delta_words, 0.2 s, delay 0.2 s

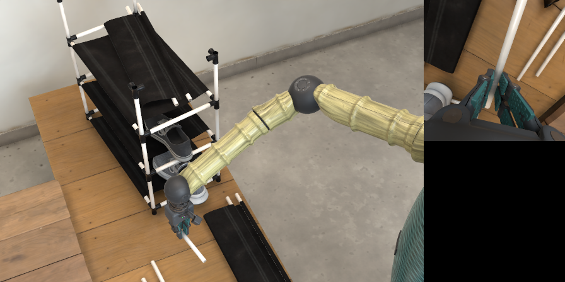R -143 1720 1147, -4 100 5, -81 0 -59, 13. Camera 1872, -2 75 67, 100 2 0

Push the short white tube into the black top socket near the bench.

R right 7 up 88 near 8 tipaway 7 ccw 16 tipleft 2 close 13
